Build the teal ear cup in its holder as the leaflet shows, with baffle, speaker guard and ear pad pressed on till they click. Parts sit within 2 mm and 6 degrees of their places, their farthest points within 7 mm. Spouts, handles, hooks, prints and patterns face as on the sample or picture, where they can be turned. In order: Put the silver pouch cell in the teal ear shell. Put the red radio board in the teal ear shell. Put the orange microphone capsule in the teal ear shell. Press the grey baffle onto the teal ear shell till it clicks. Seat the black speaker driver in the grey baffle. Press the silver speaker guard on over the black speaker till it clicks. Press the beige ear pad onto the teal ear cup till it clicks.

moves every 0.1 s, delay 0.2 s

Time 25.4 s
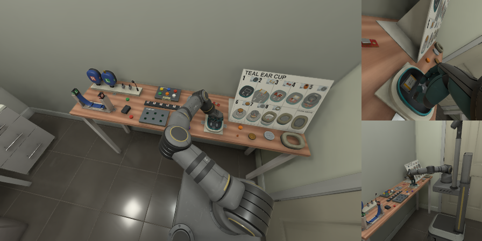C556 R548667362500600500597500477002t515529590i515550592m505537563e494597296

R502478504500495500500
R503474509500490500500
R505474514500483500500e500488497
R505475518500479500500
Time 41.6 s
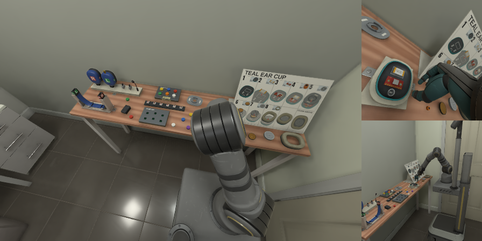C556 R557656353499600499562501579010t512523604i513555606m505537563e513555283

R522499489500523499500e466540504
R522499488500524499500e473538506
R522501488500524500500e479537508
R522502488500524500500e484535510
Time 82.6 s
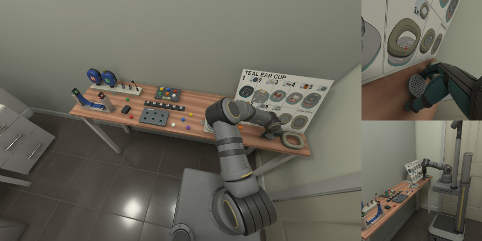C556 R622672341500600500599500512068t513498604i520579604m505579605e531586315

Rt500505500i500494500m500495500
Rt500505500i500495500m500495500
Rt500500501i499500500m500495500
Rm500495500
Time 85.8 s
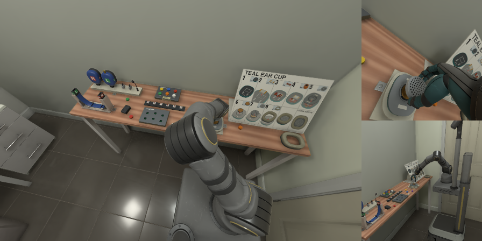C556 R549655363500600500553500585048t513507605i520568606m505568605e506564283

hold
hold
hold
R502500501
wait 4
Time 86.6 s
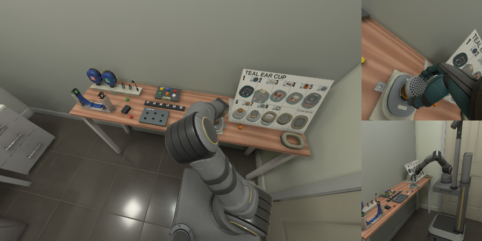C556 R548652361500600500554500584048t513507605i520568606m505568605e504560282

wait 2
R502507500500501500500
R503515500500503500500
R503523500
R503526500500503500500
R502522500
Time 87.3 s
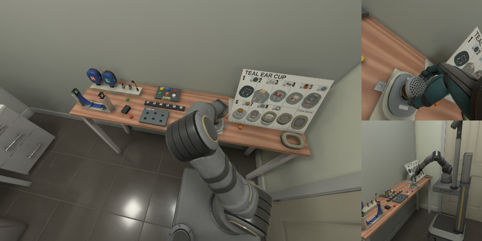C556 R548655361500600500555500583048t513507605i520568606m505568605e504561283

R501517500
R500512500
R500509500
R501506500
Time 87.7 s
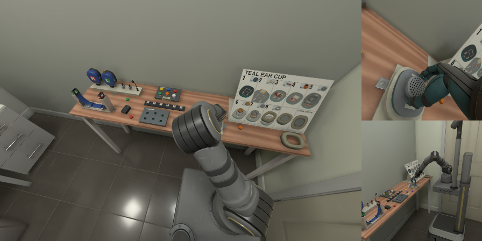C556 R548662361500600500557500582048t513507605i520568606m505568605e507562288

hold
hold
hold
hold
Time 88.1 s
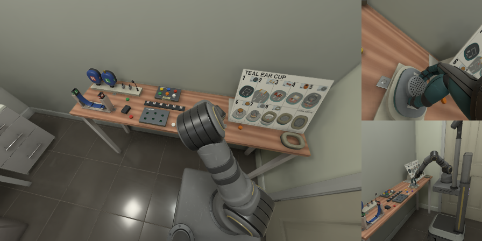C556 R548664361500600500557500582048t513507605i520568606m505568605e509562289

Rt501504500i500498500m500498500
R501500500t500501500i500500501m500500501
Rt500499500i500501500m500501500
R501499500t500498500i500502500m500502500
R501494500t500497500i500502499m500502499
R501489500t500497500i500503500m500503500
R500489500t500496500i500505500m500506500
Rt500498500
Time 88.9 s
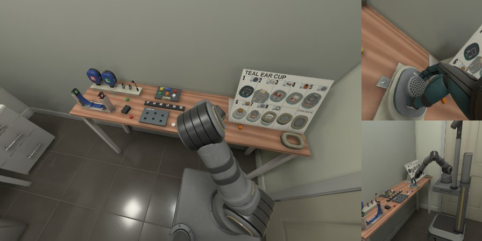C556 R550667363500600500556500583052t513505605i520571606m506570605e511565291

hold
hold
hold
R500499500t500505500i500496500m500494500
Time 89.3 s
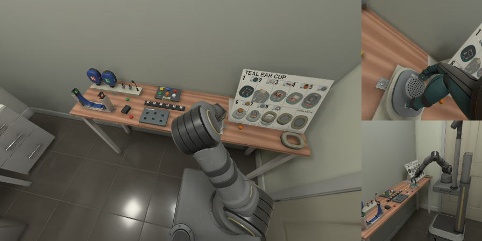C556 R550664363500600500556500583061t513502605i520575606m506576605e509565289

R500498500t500511500i500490500m500488500
Rt500511500i500490500m500488500
Rt500511500i500490500m500495500
Rt500503500i500495500m500495500
Rt500503500i500496500
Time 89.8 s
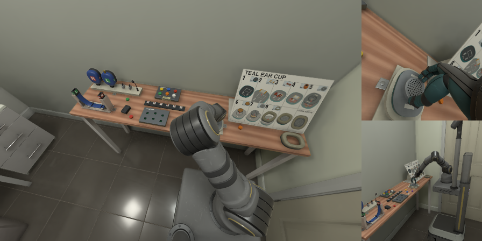C556 R548660361500600500557500582044t513510605i520568606m506566605e506562287

R500499500t500499500m500499500
Rt500509499i499494499m500496499
R499499500t500502500i500499500m500499500
Rt500506499i500497499m500497499
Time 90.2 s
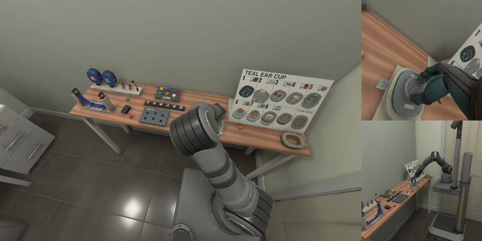C556 R548660361500600500557500582035t513515605i520562606m506562605e506562287

R500502500t500498500i500502500m500501500
R501506500i500502500
R501509500t500498500
R501510500
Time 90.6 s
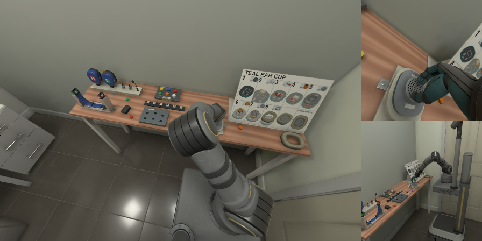C556 R548660361500600500557500582027t513520604i520559605m506560605e505563286

R501511500499500500500t500499500
R500514500
R500514500m500500501
R500515499t499500501i500503501
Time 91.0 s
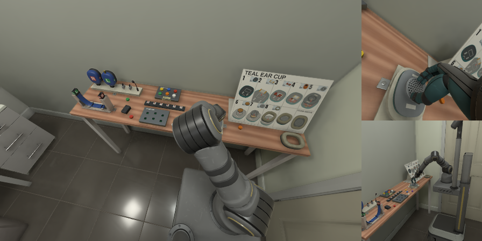C556 R548662362500600501557499582030t513518604i520560605m506561605e507562288

Rt500503500i500500501
Rt500509499i500497500m500497500
Rt500515497i499495499m500495499
R499514499t500514498
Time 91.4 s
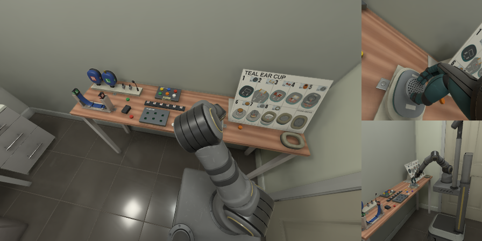C557 R549667361499600501557500582030t513517604i520559605m506560604e508567288

R499510499t500513498i499496499
R499504499t500507499i500497500m499500500
R499499499t500502500i500498500m500502500
R499493499t500497501i500499501m500503501e485506492
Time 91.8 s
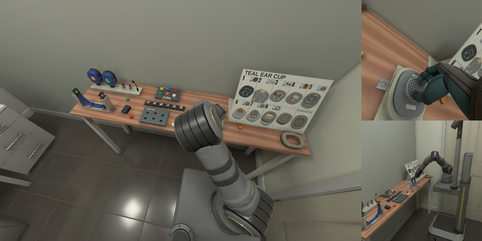C557 R549667361499600501557500582022t513523603i520559604m506556604e508567288

R500488499t499491502i500502501m500505501
R501484500i500503501
R501488500m500503501
hold
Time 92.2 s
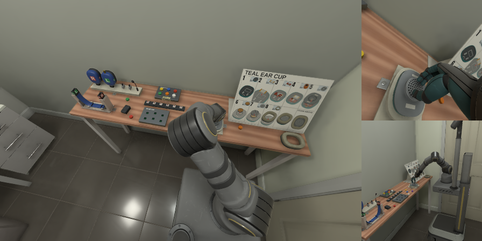C556 R549663363500600500556500583023t513523603i520559605m505558604e506566288

hold
hold
hold
hold
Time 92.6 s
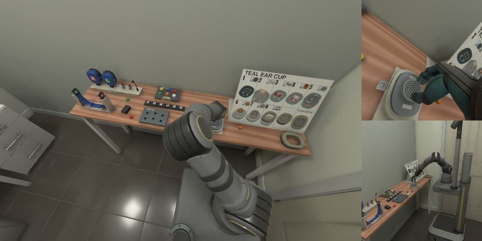C556 R548657361500600500557500582031t512518604i520561605m505561605e502564284

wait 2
R509496498500502500500
R519491495501505500500
R534486491501510500500
R546484488500513500500
R558487485500516500500
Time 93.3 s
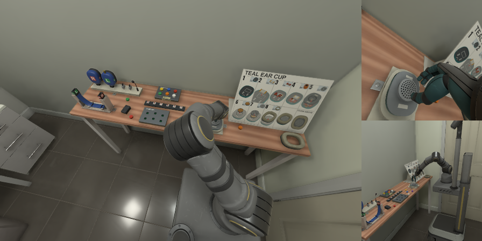C556 R551656360500600500559500581031t512518604i520561605m505561605e503563284

R566491483500518500500e513502518
R571495482500519500500e518504523
R573498482500519500500
R573499482500519500500
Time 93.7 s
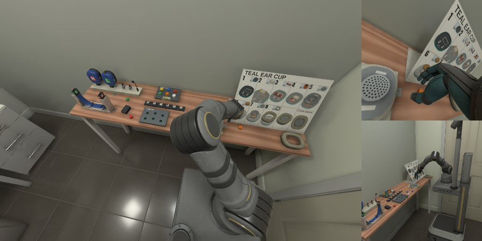C556 R569652355500600500573500569031t512518604i520561605m505561605e506562287

R573500481500519500500
R572500481500519499500
R572500481500519499500
R572500481500519499500e531522532
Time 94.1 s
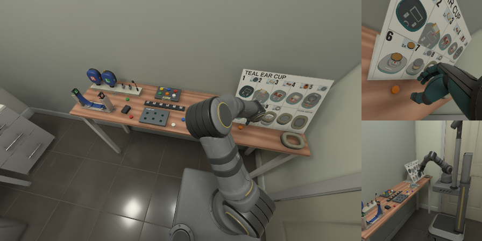C556 R593651349500600500586500552031t512518604i520561605m505561605e514563296

R573500481500519500500e534525531
R572500481500519500500e537528530
R572500481500519500500e542528526
R572500481500519500500
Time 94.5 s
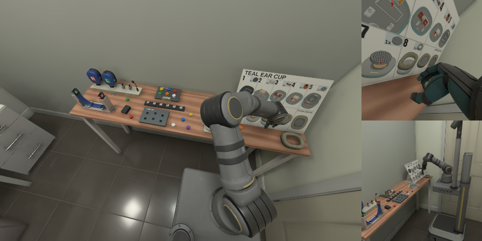C556 R616651343500600500595500532031t512518604i520561605m505561605e525569306

R572500481500519499500
R569500482500519499500
R564500483500517499500
R552501486500514500500
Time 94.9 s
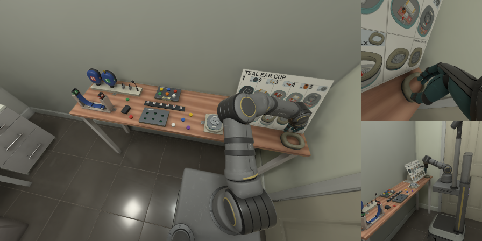C556 R640651337500600500599500511031t512518604i520561605m505561605e539579313

R539502489500510500500
R523502494500506500500
R511501497500503499500
hold
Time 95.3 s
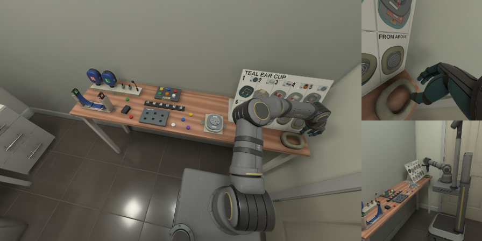C556 R655652333499600500600501496031t512518604i520561605m505561605e554587315

hold
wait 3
R499500501
hold
hold
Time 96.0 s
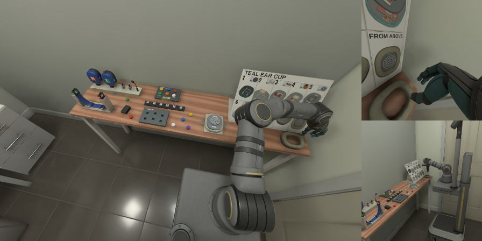C556 R658652332500600500600500494031t512518604i520561605m505561605e556588315

hold
R500499500
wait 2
R504504499500503500500
R507510497501506500500
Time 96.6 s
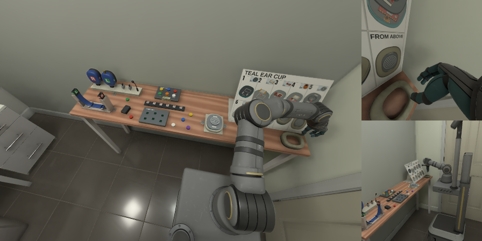C556 R657652332500600500600500494031t512518604i520561605m505561605e556588315

R512521495501511501500
R515529494501513500500e516531502
R512535495500511500500e514534502
R507536497
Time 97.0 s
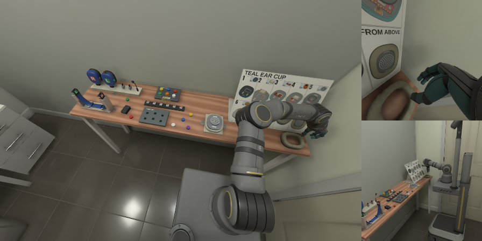C556 R660656331500600500599500486031t512518604i520561605m505561605e558591316

R503530498
R501522500
R500512500
R500505500
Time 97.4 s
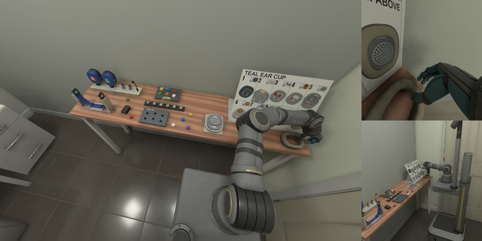C556 R662666330500600500598500479031t512518604i520561605m505561605e561601316

hold
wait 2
Rt500505500i500495500m500495500
hold
Rt500505500i500494500m500495500
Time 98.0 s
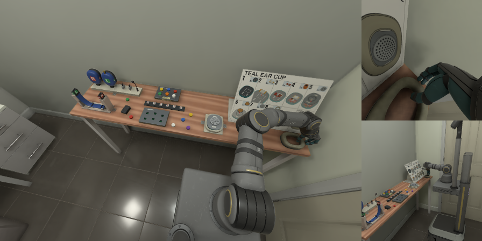C556 R662669330500600500598500479031t512518604i520561605m505561605e562603316

Rt500504500i500494500m500495500
Rt500504500i500494500m500495500
Rt500504500i500494500m500495500
R500500500t500499500i500500499m500494500
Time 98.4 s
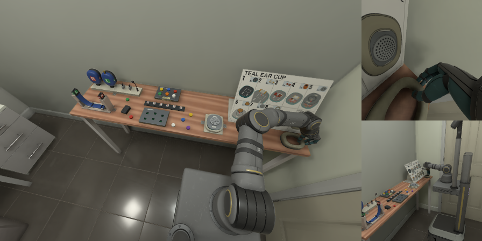C556 R662669330500600500598500479021t513522604i520556606m505556605e562602316

Rt501504499i500497499m500498499
Rt501509497i499496498m500498498
Rt501512497i499495499
R500496500i499495499m500497499
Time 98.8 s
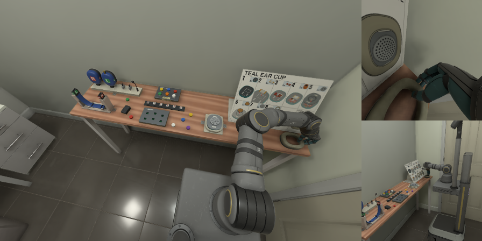C556 R662669330500600500598500479018t512522605i520553606m505552606e562602316

R500489500t501509498m500496499
R496479502500497500500i499494498
R487469505500493500500
R475463510500487500500
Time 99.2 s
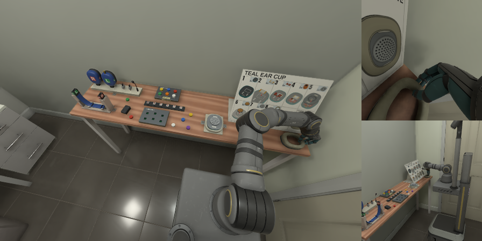C556 R662669330500600500598500479016t512525604i520552606m506553605e562602316

R463461514500481500500
R452467517500477501500e458457496
R444477520499476501500e455457491
R439488521499475500500e456460487
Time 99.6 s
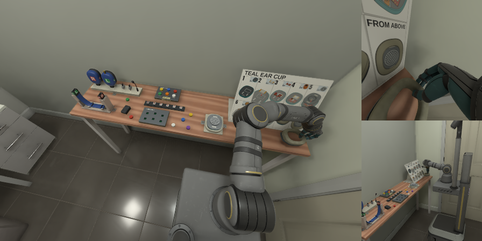C556 R658659332500600500599500487015t512524604i520552605m506552605e555592316

R436495523499475500500e459461483
R434498524500474500500e464462479
R434499524500475501500
R434499524500475501500
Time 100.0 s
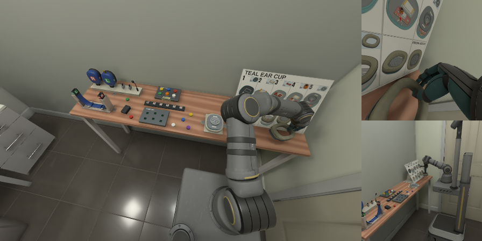C556 R640651339500600500599500515015t512524604i520551605m506552605e540578313

R434500524499475501500
R434499524499474501500
R434499524500474501500e488473472
R434499524500474501500e491476474
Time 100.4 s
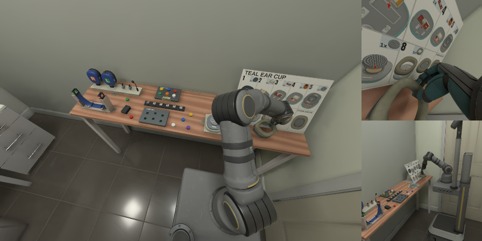C556 R618651347500600500591500542014t513525604i520551605m506552605e531566305

R434500524500475500500
R434499524500475500500
R435499524500475500500
R435499524500474501500
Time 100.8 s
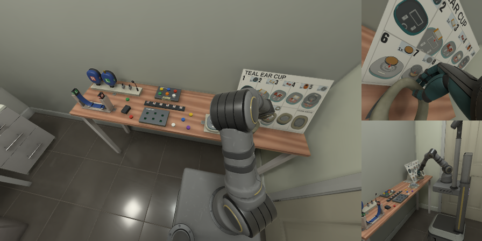C556 R594651356500600500572500569014t513525604i520551605m506552605e527558296

R435499524500474501500
R436499524500475501500e496496492
R438498523500476501500e493499496
R446499520500479500500e492501498
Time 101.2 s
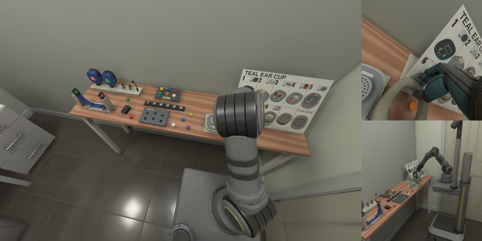C556 R572651364500600500549500587014t513525604i520551605m506552605e527553291

R457499515500484500500
R472499510500489500500
R485499506500494501500
hold
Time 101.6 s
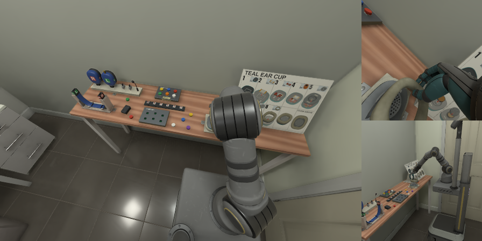C556 R556651370500600500529500596014t513525604i520551605m506552605e525554290

hold
hold
hold
hold
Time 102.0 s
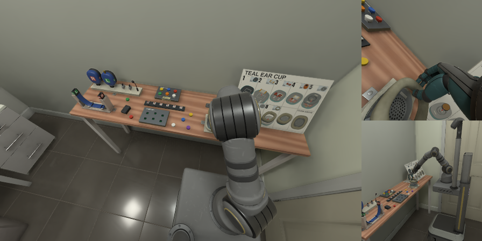C556 R550650372500600500522500598014t513525604i520551605m506552605e524554290

hold
hold
R502500500
hold
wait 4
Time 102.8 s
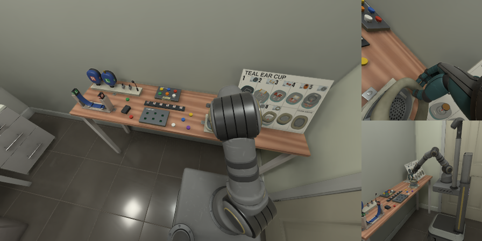C556 R550650372500600500522500598014t513525604i520551605m506552605e525554290

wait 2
R500506499500499500500
R500512499
R500518500500498500500
R501519500
R500517500
R500513500
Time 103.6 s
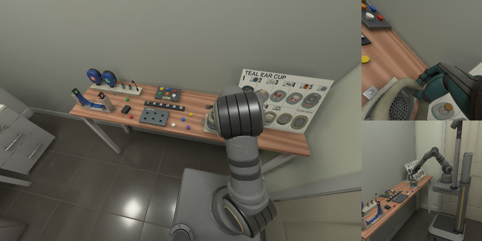C556 R550653372500600500521500598014t513525604i520551605m506552605e528554291

R500510500
R501509500
R501508500
R501507500
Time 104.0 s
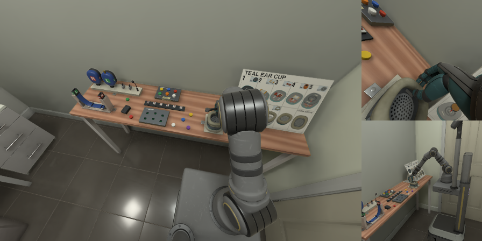C556 R550659372500600500520500598014t513525604i520551605m506552605e530555294

R500505500
Ri500496499
R501501500
hold
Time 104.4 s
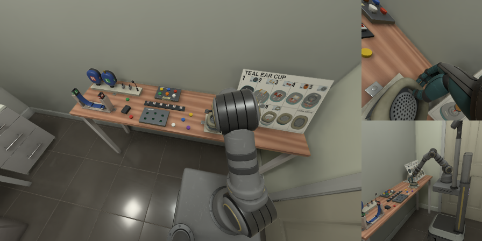C556 R550661372500600500520500598014t513525604i520551605m506552605e527557296

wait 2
R501500500t500506499i499497500
Rt500502500i500499500m500499500
R501499500t500499500i500501500m500501500
Rt500499500m500502500
R501497500t500498500i500502500m500502500
R501495501t500498500i500503500m500503500e507495497
R501491500t500494500i500507500m500507500e512492495
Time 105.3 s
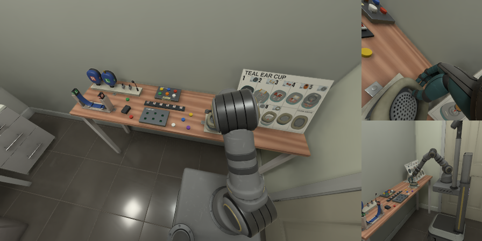C556 R550661372500600500520500598016t513524605i520552605m506553605e527557296

R500488499t500489500i500512500m500512500e513490492
R499488494t500485500i500516500m500516500e509489489
R498490489t500482500i500518500m500518500e502490487
R497494481t500481500i500519500m500518500e492491485
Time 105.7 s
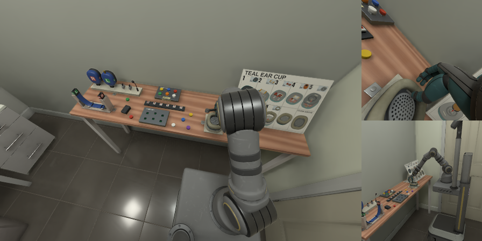C556 R550659372500600500520500598028t512518605i520559605m506559605e530555294

R496498475t500485500i500515500m500515500e485493485
R496500475e483495486
R496501478e485496488
R498501485e490498492
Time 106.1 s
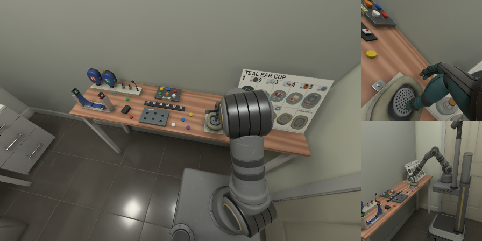C556 R549656367500600500520500598071t512497605i521581606m506580606e529552290

Re494499495
R500500496
hold
hold
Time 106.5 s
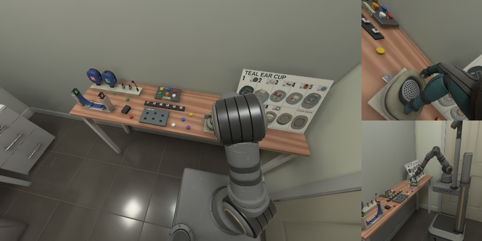C556 R548657361500600500520500598078t512494605i521585606m506585606e525552287

hold
R500500499501499500500
R499500499501498500500
R499500498500497500500
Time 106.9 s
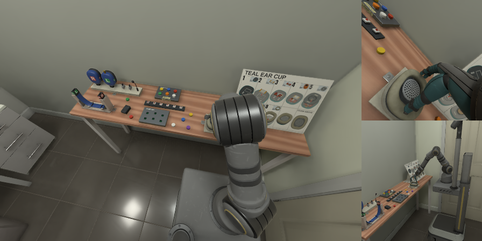C556 R548656361500600500520500598078t512494605i521585606m506585606e525551286

R499501498500497500500
R500503499
R500504500
R501506500500499500500
